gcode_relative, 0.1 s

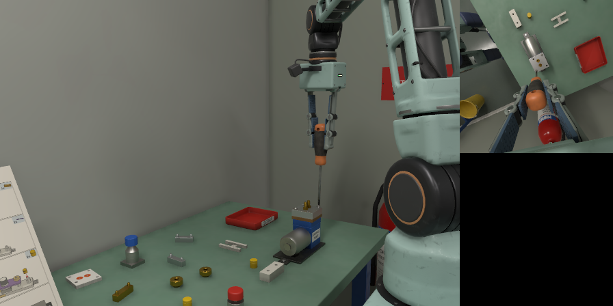R 344 -317 270, 0 0 -100, 98 -18 0, 30. Base. Camera -69 605 402, 59 -79 -16, -80 -60 -2

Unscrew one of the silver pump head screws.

G91 G1 X-0.3 Y0.0 Z0.4 A0.1 B0.2 C-12.8 S20.9
